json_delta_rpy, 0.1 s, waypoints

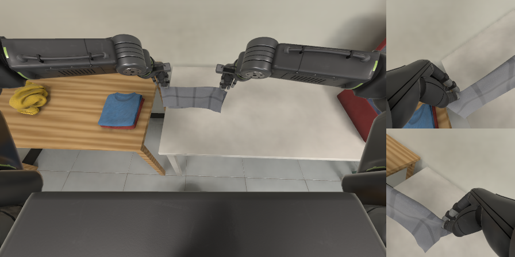R 509 -110 1084, 0 18 -98, 100 -4 0, 0, tips 13 33 104, 18 42 105, 4 38 104, -11 38 102, -23 40 92. L 519 103 1082, -1 -18 -98, -100 4 0, 0, tips 13 -33 104, 19 -42 105, 3 -40 104, -10 -38 102, -23 -40 91. Base. Head 0 60. Camera 121 0 1445, 50 0 -87, 0 -100 0

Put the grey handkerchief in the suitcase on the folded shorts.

{"right": {"position": {"x": 0.2, "y": -0.9, "z": 0.0}, "thumb": {"thumb_x": 2.9, "thumb_y": 23.2, "thumb_z": -10.9}, "index": {"index_x": -1.9, "index_y": -14.6, "index_z": -7.2}, "middle": {"middle_x": 0.1, "middle_y": -4.4, "middle_z": -2.3}, "ring": {"ring_x": 0.0, "ring_y": 0.6, "ring_z": 0.0}, "little": {"little_x": 0.4, "little_y": 0.3, "little_z": -0.1}}, "left": {"position": {"x": 0.4, "y": 0.9, "z": 0.1}, "rotation": {"roll": 0.1, "pitch": -0.1, "yaw": 0.0}, "thumb": {"thumb_x": 2.9, "thumb_y": -23.2, "thumb_z": -11.3}, "index": {"index_x": -3.2, "index_y": 13.9, "index_z": -6.5}, "middle": {"middle_x": 0.9, "middle_y": 4.6, "middle_z": -2.4}, "ring": {"ring_x": 0.0, "ring_y": -1.1, "ring_z": -0.6}, "little": {"little_x": 0.1, "little_y": 0.0, "little_z": 0.0}}, "base": {"forward": 0.0, "left": -1.8, "turn_left": 0.0}, "head": {"pan": -0.1, "tilt": 0.0}}
